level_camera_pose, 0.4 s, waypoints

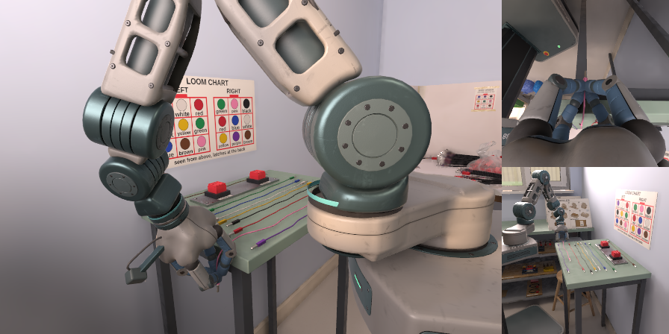R -80 304 460, 31 88 37, -14 -34 93, 1, tips 0 -11 155, 9 0 156, 0 9 156, -11 0 156. Base. Camera 1120, -1 22 98, 100 4 0
R480576365531588537486466593001t500500500i500500500m500500500r500500500 B500500500

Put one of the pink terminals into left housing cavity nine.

R478558364519587546461464585000t500506498i489500494m500488494r511500494
